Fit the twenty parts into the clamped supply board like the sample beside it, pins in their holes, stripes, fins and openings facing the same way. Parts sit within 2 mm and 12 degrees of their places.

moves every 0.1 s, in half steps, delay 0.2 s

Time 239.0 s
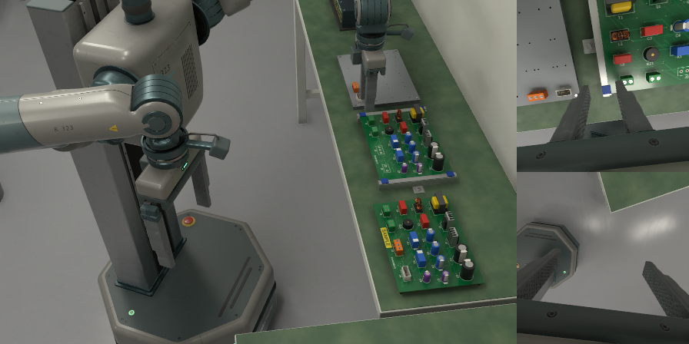C544 R451695420500600500463500407128e366632419 L547746570500600500509500400040e541671652

L484500619e438520607
L485506597e447522586
L489514570e462522560
L493516539e478512533
L496514519e492508513
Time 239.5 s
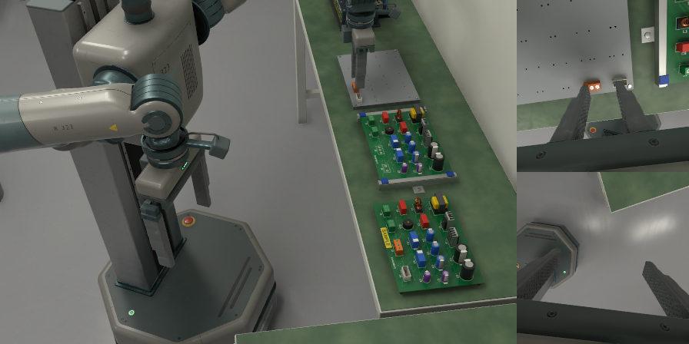C544 R451695421500600500463500407128e366632419 L544746594500600499509499400040e528675676

hold
hold
hold
hold
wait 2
L500500498
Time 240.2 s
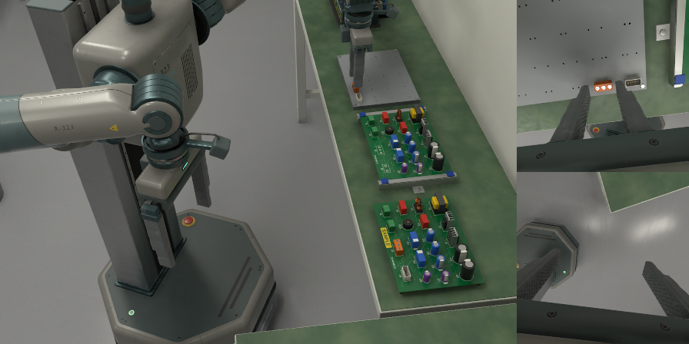C544 R452695421500600500463500407128e366632419 L544749597500600500509500400040e525677680

hold
hold
L498498500
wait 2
L498508502
L498518502
L496526503
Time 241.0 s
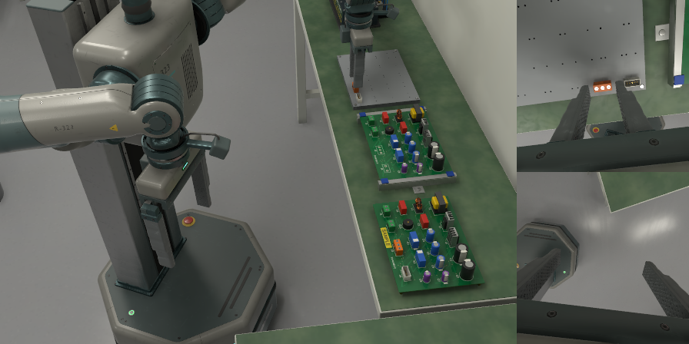C544 R452695421500600500463500407128e366632419 L544749597500600500509500400040e526677679

L496526501
L498522500
L500516500
hold
hold
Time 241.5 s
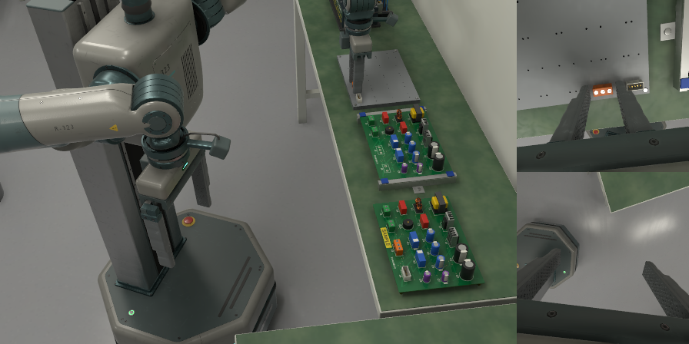C544 R452695421500600500463500407128e366632419 L544754597500600500509500400040e526679679

hold
L498498502500500500460
hold
hold
hold
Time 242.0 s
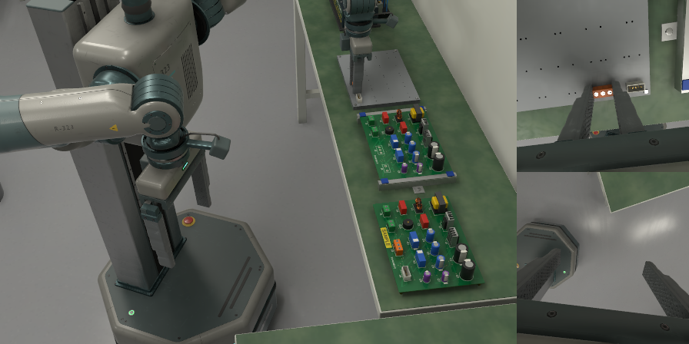C544 R452695421500600500463500407128e366632419 L544755597500600500509500400029e526680679

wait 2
L498490500
L498478498
L500456484
L503438465
L507440430e540458434
L509452398e556454404
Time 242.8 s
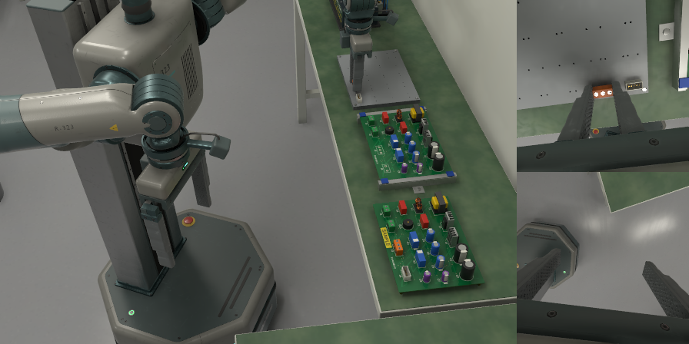C544 R452695421500600500463500407128e366632419 L544752596500600500509500400029e526679679

L512472375e565460380
L514486363e563470370
L514494361e557478369
L514498361498500498500e550484362
L514498361
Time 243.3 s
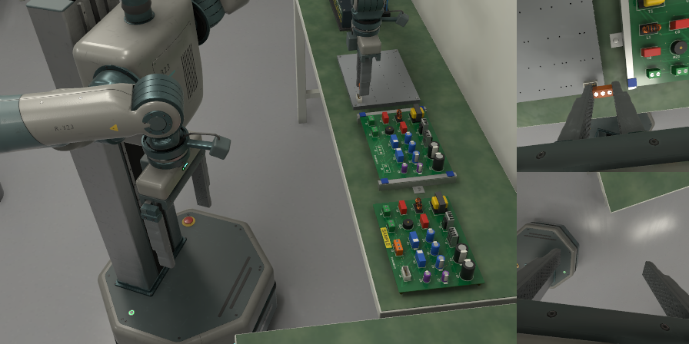C544 R452695420500600500463500407128e367632419 L546743576499600501509501400029e537670660

L514500361
L514500365
L513504371
L510516396e514510393
L506528427e508512424
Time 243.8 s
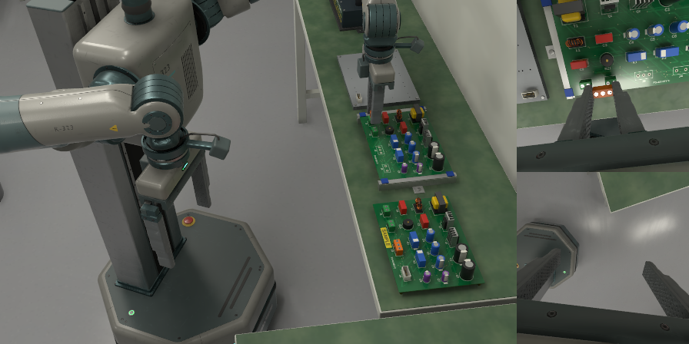C544 R452695420500600500463500407128e366632419 L550743547499600501509501400029e546668631

L505530459
L502524484
hold
L500506502
hold
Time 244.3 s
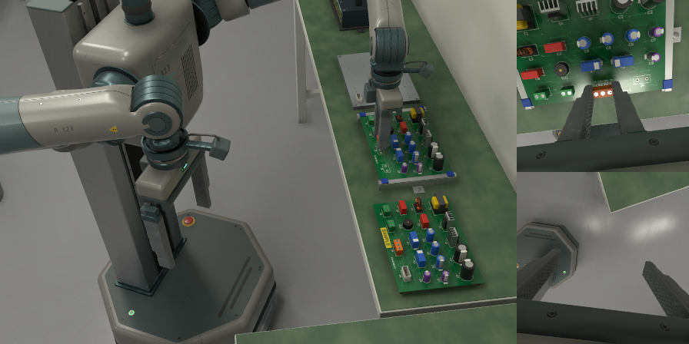C544 R451695420500600500463500407128e366632419 L551748531500600500509500400029e548670615

L498500502
L498498502
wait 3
L499498504
hold
hold
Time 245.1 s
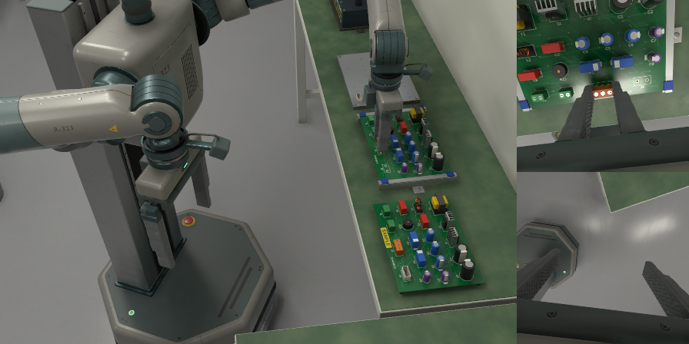C544 R451695420500600500463500407128e366632419 L551749531500600500509500400029e548671615

hold
L498502502
L500506502
L498508502
L500506502
L498504502
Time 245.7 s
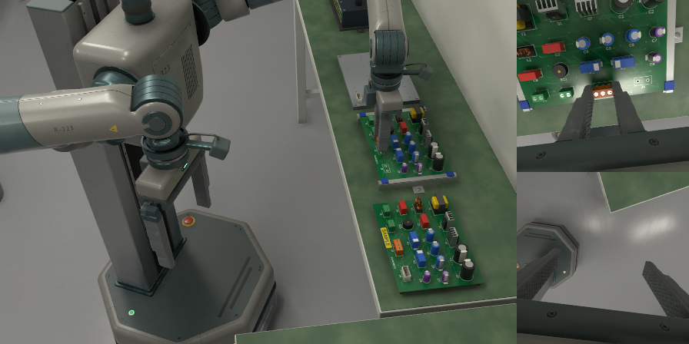C544 R451695420500600500463500407128e366632419 L551749531500600500509500400029e548671616

hold
L498502502
L498502502
L498504502
L498506502
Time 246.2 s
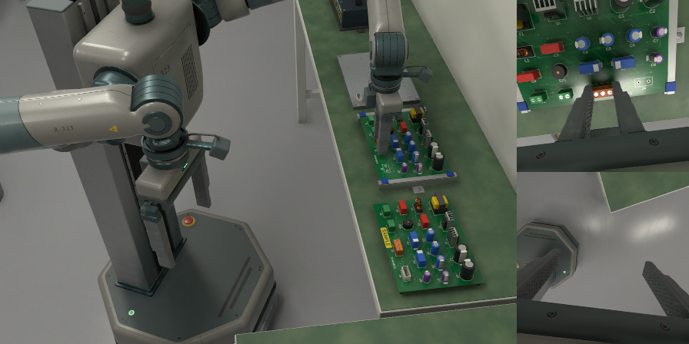C544 R451695420500600500463500407128e366632419 L551750531500600500509500400029e548672616

L500508502
L500508502
hold
hold
hold
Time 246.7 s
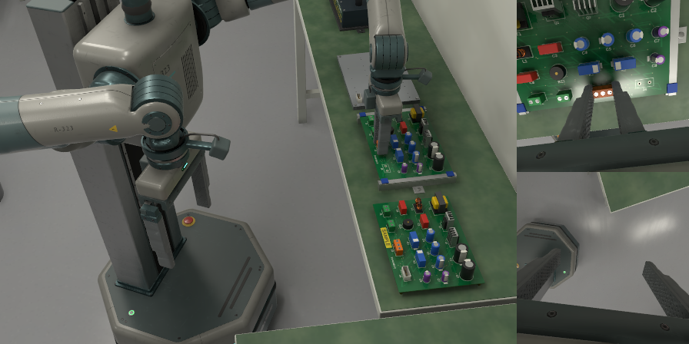C544 R451695420500600500463500407128e366632419 L552752531500600500509500400029e548672615

hold
L499498504500500500510
L499498504500500500506
hold
L498498502
L498494502
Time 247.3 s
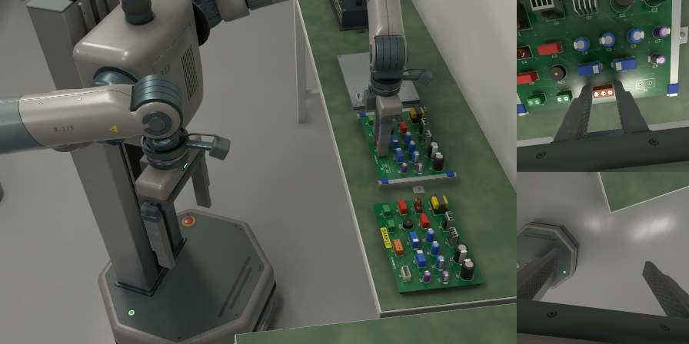C544 R451695420500600500463500407128e366632419 L552752531500600500509500400035e548673615

L498486502
L498474502
L498462502
L498460514
L495470535
L491484566
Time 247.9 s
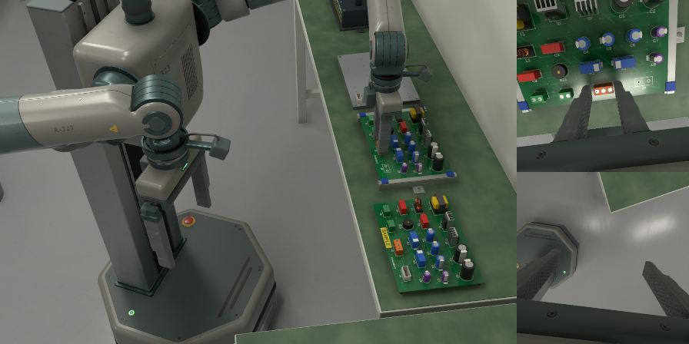C544 R451695420500600500463500407128e366632419 L551749531500600500509500400035e548671616

L489494598
L486498619e485502613
L483498631e476500624
L482498634e469502629
L482498636e463508628
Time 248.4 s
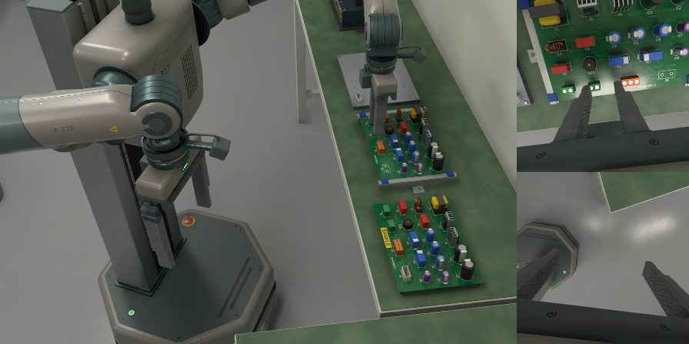C544 R452695420500600500463500407128e366632419 L550745545500600500509500400035e546670630

L482500634e457514629
L483500631e452518621
L485506615e454520605
L488514590
L490520558
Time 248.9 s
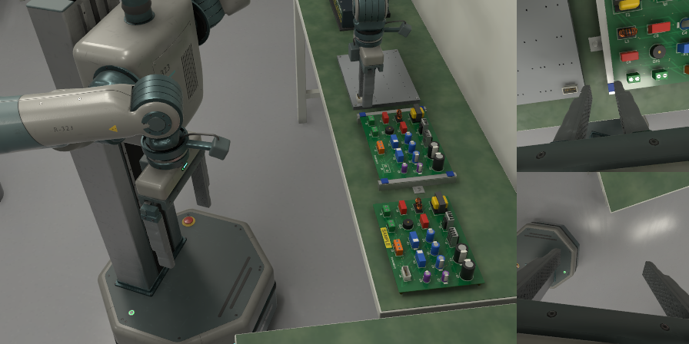C544 R451695420500600500463500407128e366632419 L547745573500600499509499400035e538671657

L494520529
L497514510
hold
L498502502
hold
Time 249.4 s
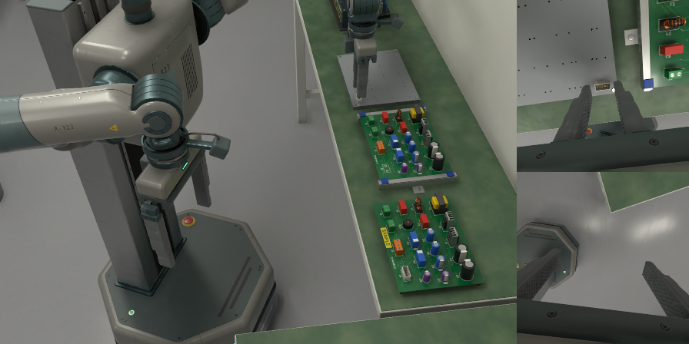C544 R452695421500600500463500407128e366632419 L545749585500600500509500400035e533675669

hold
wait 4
L498508500
L498516500
L498524500
L498524500
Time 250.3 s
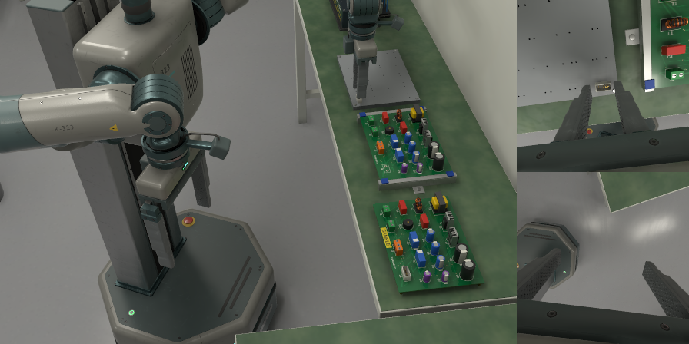C544 R452695420500600500463500407128e366632419 L545749585500600500509500400035e533675669

L498520500
L500514500
L500508500
hold
L498500502
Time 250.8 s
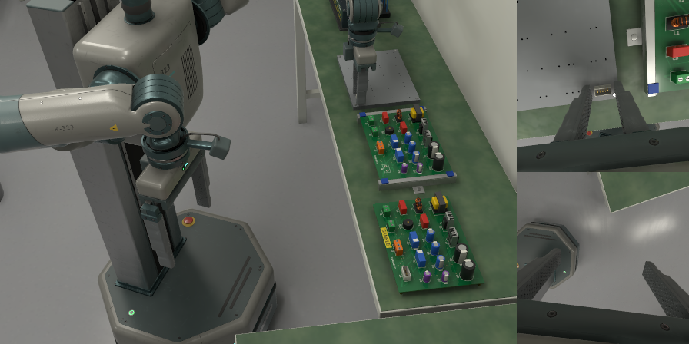C544 R452695420500600500463500407128e366632419 L545754585500600500509500400035e534677668

L498498502500500500465
hold
hold
hold
hold
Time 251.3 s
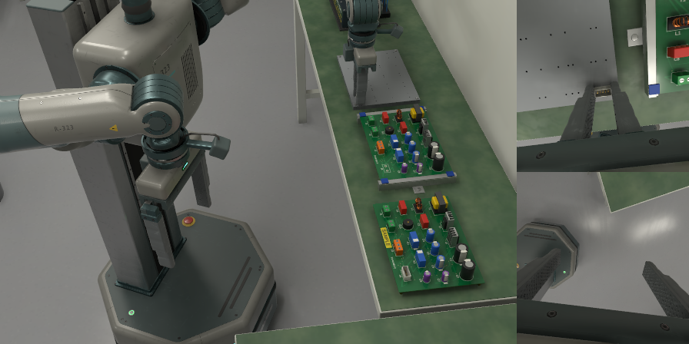C544 R452695420500600500463500407128e366632419 L545755585500600500509500400025e534678668

hold
L498490500
L498478498
L500456486
L502438469e510462470
L506440439
L510452410
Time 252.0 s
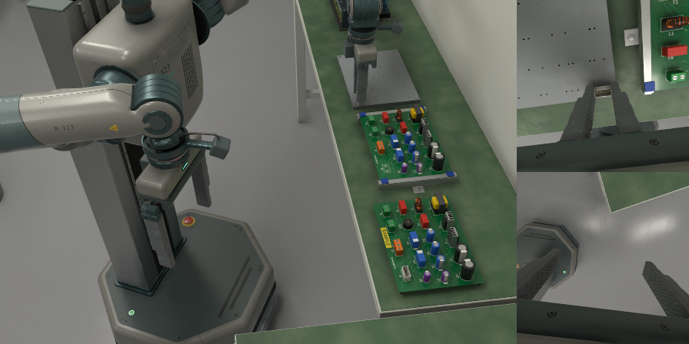C544 R452695421500600500463500407128e366632419 L545750583500600500509500400025e534676668

L511472388
L512486377
L512496375e540484376
L512498375e534488376
L514498375e528490375
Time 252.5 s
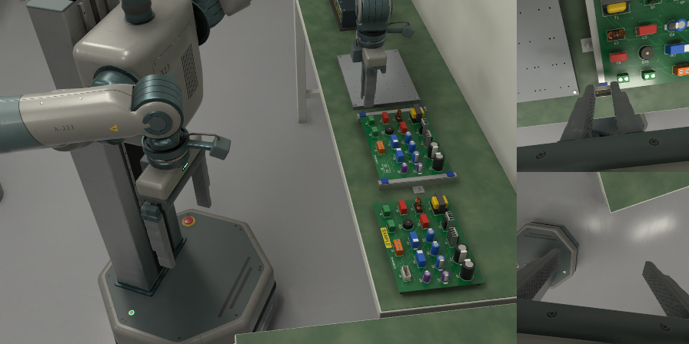C544 R452695420500600500463500407128e366632419 L548743563499600501509501400025e541670650

L514498375e522496376
L514498375e515498375
L512498375
L512500377
L513504383
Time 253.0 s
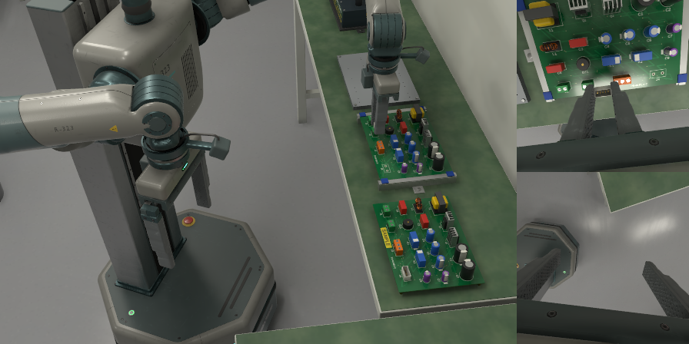C544 R452695420500600500463500407128e366632419 L551743537499600501509501400025e547667623

L510516406
L507528434
L503530465
L502524486
L500514498
